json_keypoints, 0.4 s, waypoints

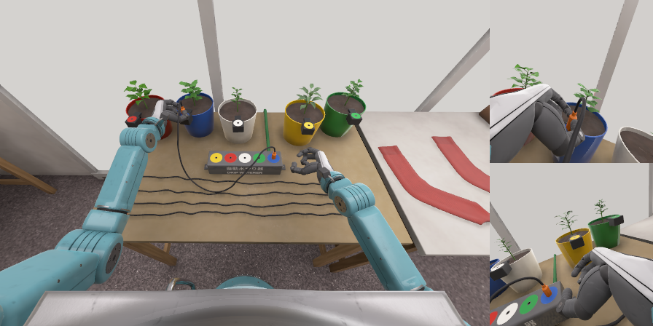R 506 -164 100, 46 74 -49, 84 -54 -1, 16, tips 17 25 106, 17 68 108, 6 43 74. L 679 215 164, 60 -64 -49, -78 -59 -20, 3, tips 21 -33 106, 18 -58 108, 7 -45 63. Base. Head 0 54. Camera 134 -1 592, 59 0 -81, 0 -100 0
{"right": {"points": [450.6, -252.6, 158.4, 491.1, -154.4, 99.8, 521.1, -173.4, 99.5], "thumb": [17.3, 25.2, 106.1], "index": [17.4, 68.2, 107.8], "middle": [6.4, 43.2, 73.8]}, "left": {"points": [606.6, 291.2, 222.5, 669.7, 208.2, 162.0, 687.7, 221.8, 166.5], "thumb": [20.8, -33.1, 106.1], "index": [18.3, -57.6, 107.5], "middle": [6.7, -44.5, 63.1]}, "base": [0.0, 0.0, 0.000], "head": [0.000, 0.941]}

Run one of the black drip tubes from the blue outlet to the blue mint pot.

{"right": {"points": [452.9, -252.2, 158.5, 491.9, -153.5, 99.6, 522.4, -172.4, 99.1], "thumb": [18.2, 24.2, 106.3], "index": [17.3, 68.5, 106.9], "middle": [6.4, 43.3, 73.6]}, "left": {"points": [602.5, 288.9, 214.7, 671.1, 210.8, 154.0, 686.2, 223.2, 158.5], "thumb": [19.5, -52.1, 94.2], "index": [22.5, -39.3, 95.4], "middle": [6.7, -44.5, 63.2]}, "base": [-0.5, 0.1, 0.000], "head": [-0.004, 0.936]}
